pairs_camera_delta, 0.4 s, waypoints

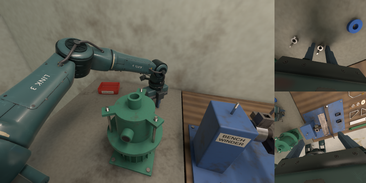R 329 -86 191, 0 82 57, 93 20 -30, 110. L 84 77 606, 0 82 57, 88 -27 39, 34. Base. Head 21 34. Camera 418, 0 -82 -57

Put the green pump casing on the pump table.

R: position x=+0 y=+0 z=+0 | L: position x=-1 y=-46 z=-34 rotation rx=+0.0 ry=+1.4 rz=+0.5 grip=+4 | base forward=+0 left=+0 turn_left=+0.0
